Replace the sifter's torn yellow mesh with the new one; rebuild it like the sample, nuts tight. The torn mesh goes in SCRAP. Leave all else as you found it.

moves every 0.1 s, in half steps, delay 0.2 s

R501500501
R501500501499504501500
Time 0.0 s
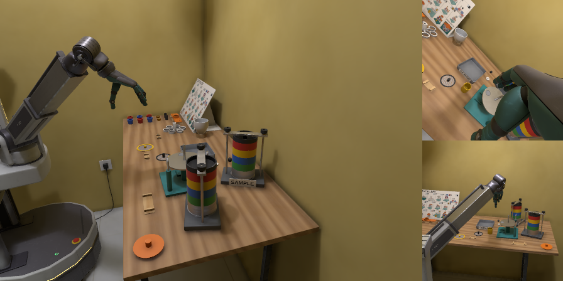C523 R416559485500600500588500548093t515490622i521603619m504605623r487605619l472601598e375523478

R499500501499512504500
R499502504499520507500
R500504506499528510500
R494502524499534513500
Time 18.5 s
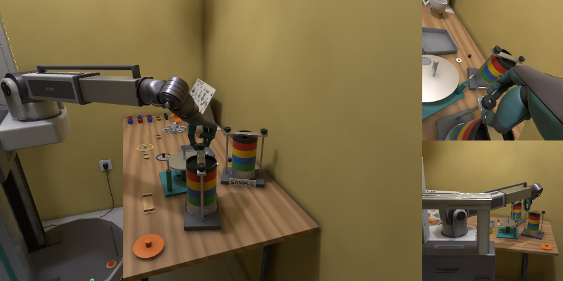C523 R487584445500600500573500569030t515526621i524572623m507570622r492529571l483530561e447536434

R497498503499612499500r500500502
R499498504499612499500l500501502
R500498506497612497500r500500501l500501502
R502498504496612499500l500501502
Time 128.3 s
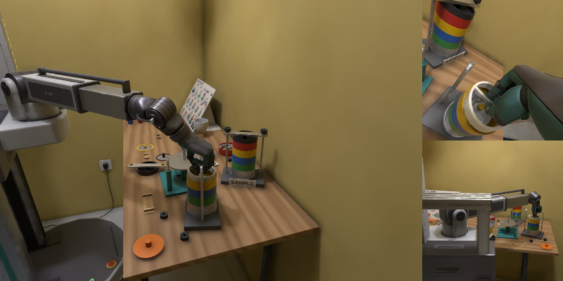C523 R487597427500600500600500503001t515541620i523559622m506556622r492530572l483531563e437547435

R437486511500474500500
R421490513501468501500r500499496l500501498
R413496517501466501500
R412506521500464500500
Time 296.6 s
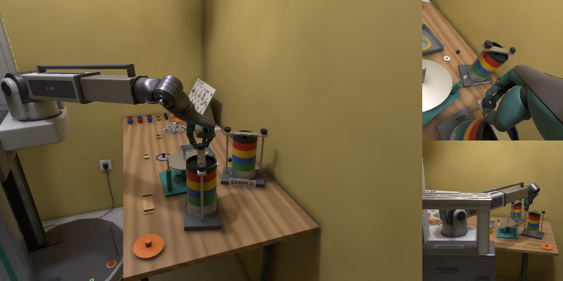C523 R486584445500600500587500549019t514530621i524565623m506565622r492529570l483530561e442536439

R500502503497560500500i497485496
R500502503500562500500r500500497
R500502503500562500500
R500500503499560499500t506524491r500500497
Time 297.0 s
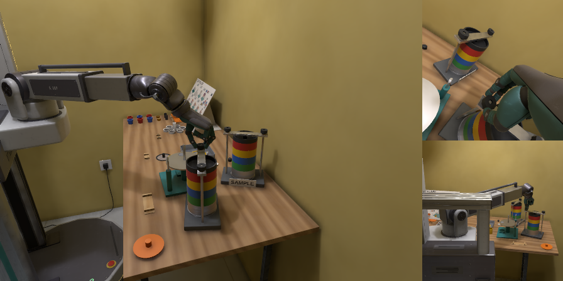C523 R486584445500600500600500507019t514530621i525565623m506565622r492528566l483531557e436536449

R500500503497560500500
R500502503499560501500
R500502503500560500500
R502500504500560500500
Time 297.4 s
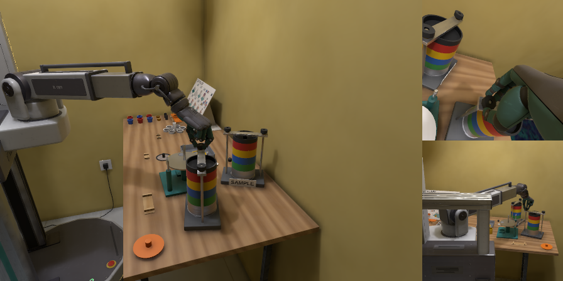C523 R486584445500600500593500463019t514530621i524565623m506565622r492528564l483531557e435536460

R502500504499562501500
R503502503499562501500
R503502503497560500500
R501500501499560501500
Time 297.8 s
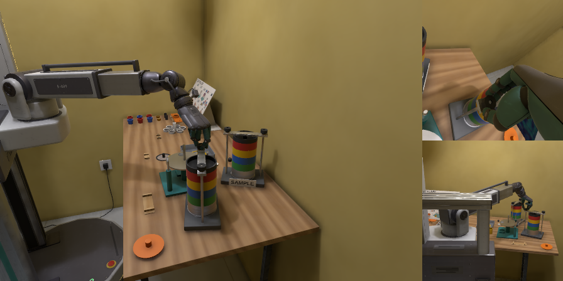C523 R486584445500600501568500427019t514530621i524565623m506565622r492528564l483531557e440536469

R501500501500562500500
R503502503500562500500
R503502503499560501500t507524490i497484496
R503500503499560501500
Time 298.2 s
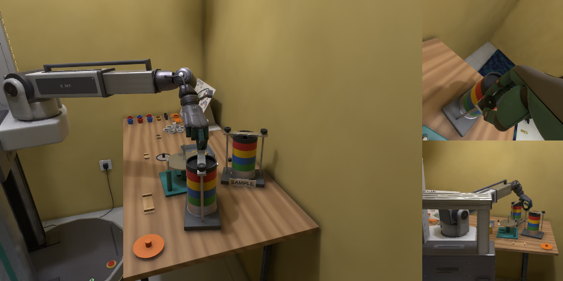C523 R486584445500600500529500404019t514530622i524565623m506564622r492528564l483531557e450536476

R501500501500560500500
R501502501500560500500
R503502503501560501500
R503500503500558503500t505520492i498487497m500491497
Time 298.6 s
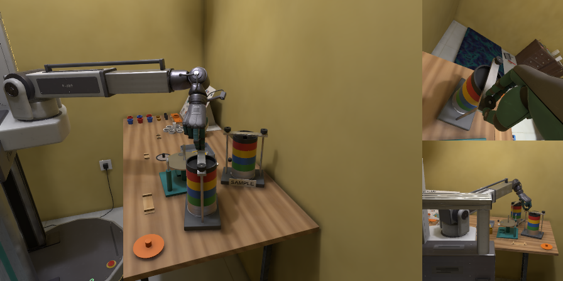C523 R486584446501600500485500401019t514530622i524565623m506564622r492528564l483531557e462536478

R501500501499538501500t502508498i499495499m500497499r500500499
R501500501500516500500t500499500i500501500m500500499r500500501
R501500501m500500499r499500500
Rt501499500i500501500m500500499r500500499
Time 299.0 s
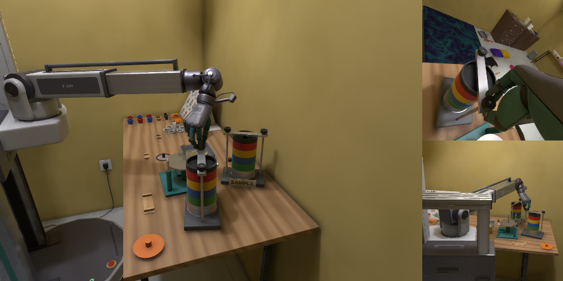C523 R486584446500600499450499414020t513530622i524564623m507565622r492528564l483531557e472536476

R501502501i500501500m500501500r500500499
Rt502498500i500503500m500502500
Rt502495500i499506500m500506501r500500503l500500502
Ri500505500r499501506l500500508
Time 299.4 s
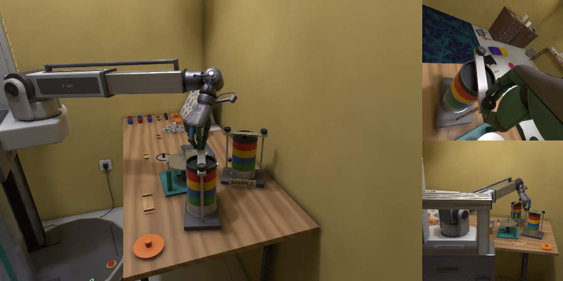C523 R486584446500600500448500415024t513528622i524567623m507567622r492528565l483531557e473536476

R501500501500494500500t501497500i500502500m500503501l500500506
R501498501500462500500l499501508
R500498503501426501500t500501500m500499500r500502505
R499498504500406500500r500502505
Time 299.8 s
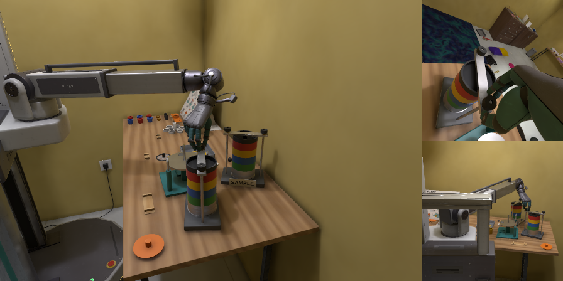C523 R486584446500600500450500414034t515523622i524572623m507572623r492529570l483531562e473536476

R499500501499400499500r500501503
R499500501499400499500r499501503l500501504
R500500500500400500500t500501500i500496500m500498500
R500498500500400500500t500504500i500492500m500495500
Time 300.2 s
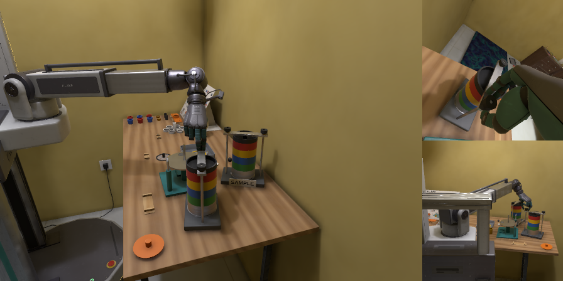C523 R486584446500600500510501401032t515524622i524571623m507571623r492531575l482532567e456536477

R499498499500400497500t500505500m500495500r500500501
R500500500500400497500i500494499m500495500
R500500500501404499500t500504500i499498500m500495500
R500498500501438499500t500501500m499500500
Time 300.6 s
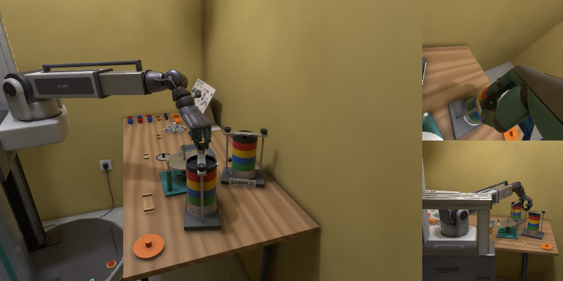C523 R486584446499600500575501434025t515527622i524566623m507567623r491532578l481532570e440536468

R501498501500476497500t500508498i499493499m500495498r500499498l501500500
Rt501518493i498487497m499491496r500499496l501499497
Rt501520492m500490496l502499496
R501498501501502501500t500518493r500499496
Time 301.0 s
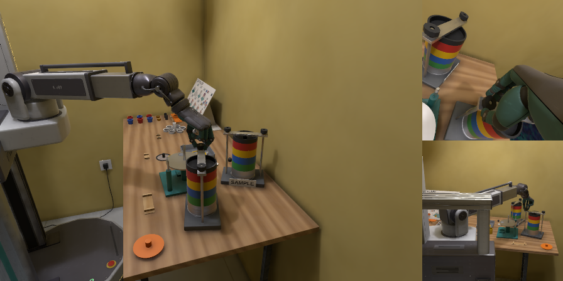C523 R486584445500600499597500474022t516528622i524565623m506566623r491531578l482533570e435536458

R500498503501522501500t500519493i499488497r500499496l502500496
R500498503500548500500r500499496l501500496
R500498503500560500500t501520493m499489496r500499496
R500498503500562500500t504522492i497487497m499487496r500499496l501499496
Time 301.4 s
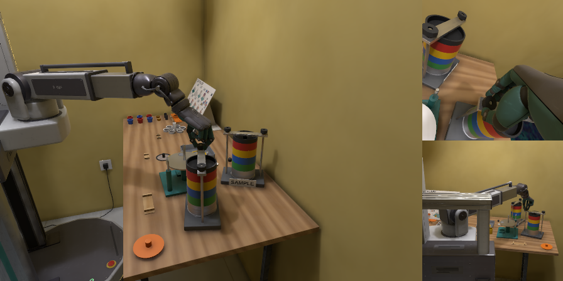C523 R486584446500600500595500468020t515530622i524564623m506565623r491530574l483531565e436536459

R500498500499562501500t506519493i497489497m499488496r500499496l501500496
R500498500499562501500t507518494i497490498m500489496r500499496
R500498500499562501500t508519493i498489497m500488495r500499496l500500497
R499498501500560500500t508522492i497488497m500487495r500500496
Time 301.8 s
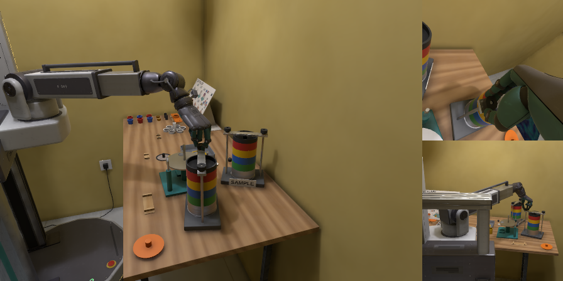C523 R486584446500600501571501430018t511530621i525562623m506565623r491529570l484531560e440536469

R500498503500546500500t508525490i497487496m499486494r500500496
R500498503499530501500t509526489i496486496
R499498501499524501500t509525489r500500497
R499498501500522500500t510526489
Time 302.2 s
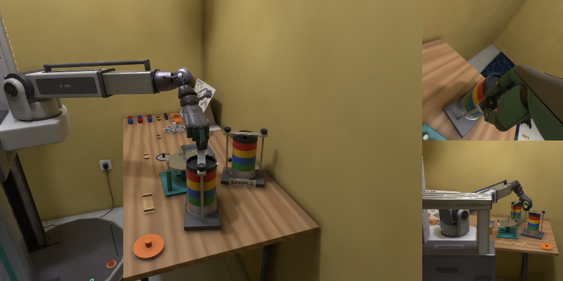C523 R486584446500600501537500407018t512530621i525562623m506565623r492528566l483531557e448536475

R500498503500494500500
hold
hold
R501500501
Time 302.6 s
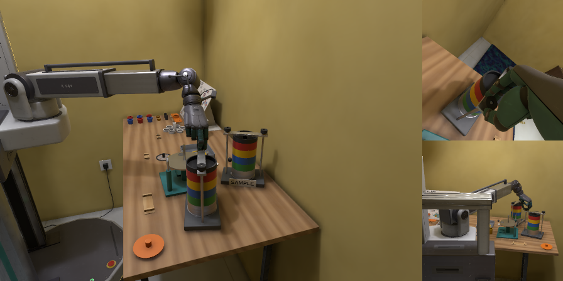C523 R487584446500600500528500404018t512531621i524563623m506565623r492528565l483531556e451536476

hold
Rt506517494i498490498m500491497
Rt501504499i500498499m500498499r500500499
Rt500499500i500501500m500501500r500500501l500500501
Rr499500500l500500499
Rt501500500i500501500m500501500r500500499l501500500
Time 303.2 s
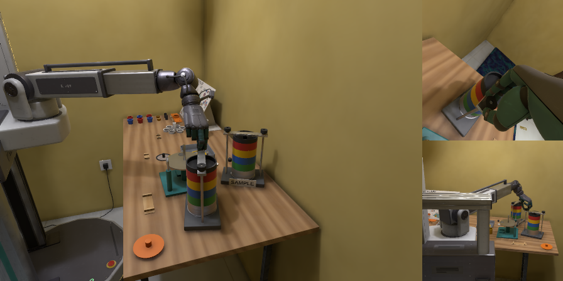C523 R486584446500600500531500405019t513530622i524563623m505565623r492528565l483531556e450536476

R500498503t501500500i500501500m500501500r500500499l501500500
Rt501497500i500504500m500504500l500500501
R501498501t501495499i499507499m500506499r500500503l500500502
Rt501496500i499507499r500500505l499500509
Ri499503499m501501499r500502509l500500506
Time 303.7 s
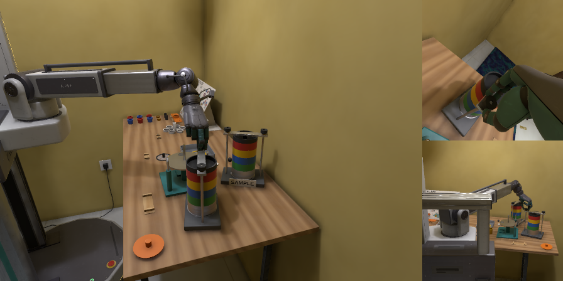C523 R486584446500600500531500405026t513527622i524567623m505569623r492528565l483531556e450536476

Rm501499500l500501509
R501496501t501498500i500501500m501500500r500501504l500501505
R501482501t501498500r499502504l500502507
R499472501t501496500i500503500m500503500r499501503l500500504
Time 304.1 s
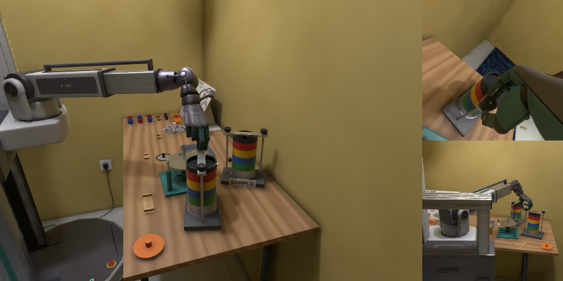C523 R486584446500600500531500405033t514524622i523572622m506572622r492530574l483531565e450536476

R495470503t500494500i500506500m500506500l500501502
R486472506t500491500i500509500m500509500l500500502
R468470512t500489500i500511500m500511500
R449462519t500488500i500511500m500511500
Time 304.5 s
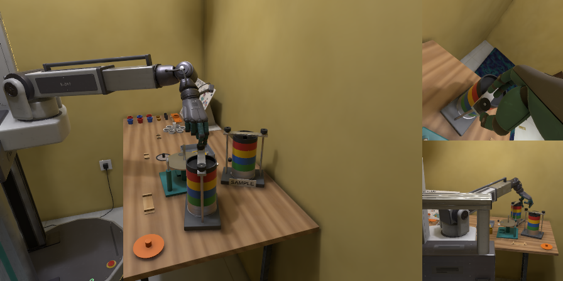C523 R485578446500600500531500405042t515519622i523576622m507576623r491531578l482532569e449531476

R432456525t500488500i500511500m500511500
R421454529t500488500i500511499m500511500l500501501
R418454529t500489500i500510498m500512500
R418454529t500489500i500510497m500512500
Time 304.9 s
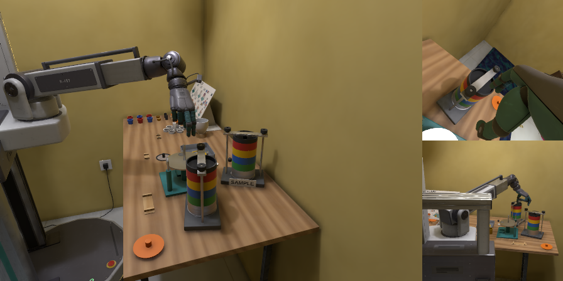C523 R473569450501600500531500405070t515505622i524590622m507589623r491531578l482532570e439525479

R419456527t500490500i500509497m500510500
R426460526i500506498
R446470522
R465480515
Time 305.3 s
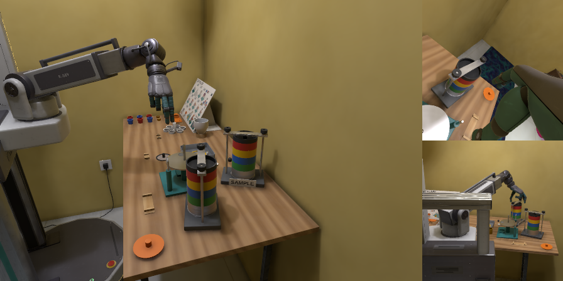C523 R455560456501600500531500405093t515492622i524602620m507603623r491531578l482532570e421517485

R485492508
R497498503
hold
hold
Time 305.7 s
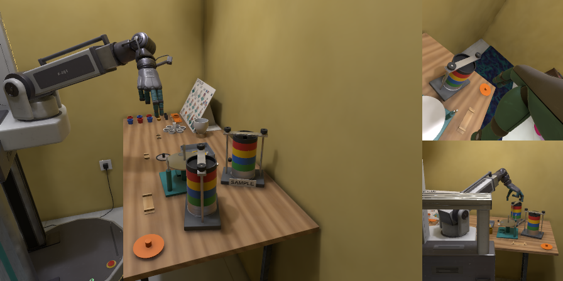C523 R448556459500600500531500405093t515490622i524604619m507605623r491531578l482532570e413514488

hold
hold
hold
R503500500
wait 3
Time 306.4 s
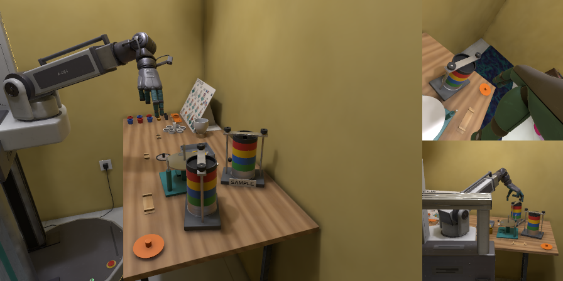C523 R448556458500600500531500405093t515490622i524604619m507605623r491531578l482532570e413514487

hold
hold
hold
hold
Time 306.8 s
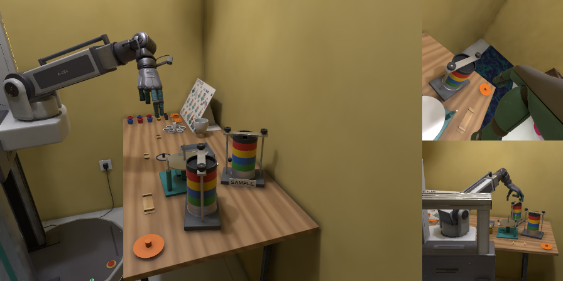C523 R449556458500600500531500405093t515490622i524604619m507605623r491531578l482532570e413514487

hold
hold
hold
hold
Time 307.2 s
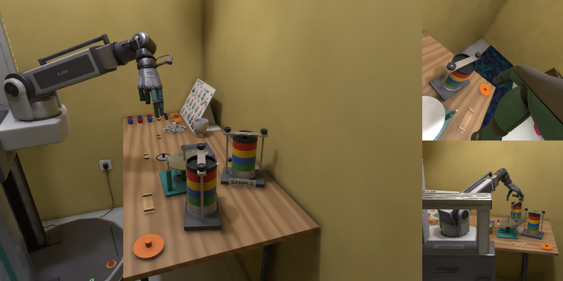C523 R449556458500600500531500405093t515490622i524604619m507605623r491531578l482532570e413514487

done
